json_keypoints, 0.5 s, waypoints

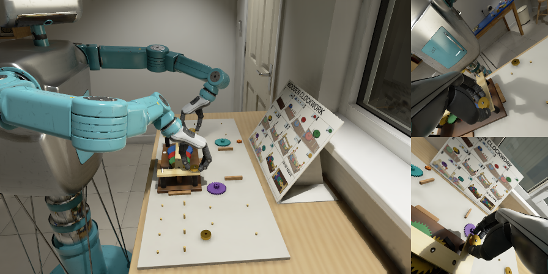R 489 -133 95, 0 -1 -100, 99 -11 0, 25, tips 14 26 125, 24 66 126, 7 66 126. L 486 136 95, 0 0 -100, 97 23 0, 25, tips 16 -26 124, 24 -66 125, 6 -66 126. Base. Camera 480 -863 564, 5 89 -45, 100 -6 -1
{"right": {"points": [488.9, -132.3, 215.2, 466.4, -130.5, 95.2, 511.1, -135.4, 95.1], "thumb": [14.5, 26.1, 124.9], "index": [24.3, 66.2, 125.6], "middle": [6.6, 65.8, 125.6]}, "left": {"points": [486.3, 136.1, 214.5, 508.4, 141.6, 94.6, 464.6, 131.2, 94.5], "thumb": [15.8, -26.3, 124.1], "index": [24.1, -66.5, 125.2], "middle": [6.2, -66.2, 125.8]}, "base": [0.0, 0.0, 0.000]}

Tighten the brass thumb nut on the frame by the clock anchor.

{"right": {"points": [487.6, -132.5, 214.4, 466.6, -154.1, 94.7, 507.6, -113.3, 94.1], "thumb": [15.4, 20.3, 125.0], "index": [24.3, 72.9, 125.6], "middle": [6.6, 73.5, 125.6]}, "left": {"points": [486.7, 137.2, 214.4, 498.5, 163.4, 94.4, 474.2, 111.7, 94.3], "thumb": [14.7, -20.8, 124.2], "index": [23.6, -72.9, 125.2], "middle": [6.2, -72.8, 125.8]}, "base": [0.0, 0.1, 0.000]}
